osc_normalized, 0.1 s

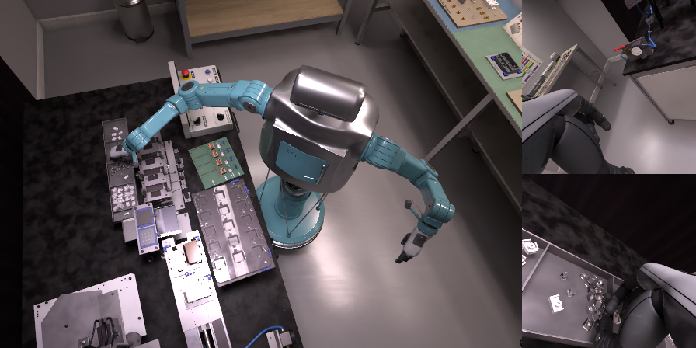R 401 -679 299, 0 0 -100, 33 -94 0, 0, tips 18 35 107, 19 56 108, 6 43 68. L 265 465 424, 0 0 -100, -100 -1 0, 39, tips 15 -10 124, 15 -84 125, 6 -44 74. Base. Camera 798 84 1634, -42 -15 -89, -45 89 6

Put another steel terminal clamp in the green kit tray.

[0.000, 0.001, 0.027, 0.000, 0.000, 0.000, 1.00, 0.000, 0.000, 0.000, 0.000, 0.000, 0.000, 0.000, 0.000, 0.000, 0.000, 0.000, 0.000, 0.000, 0.000, 0.000, 0.18, 0.000, 0.000, 0.000, 0.000, 0.000, 0.000, 0.000, 0.000, 0.000, 0.000, 0.000, 0.000]
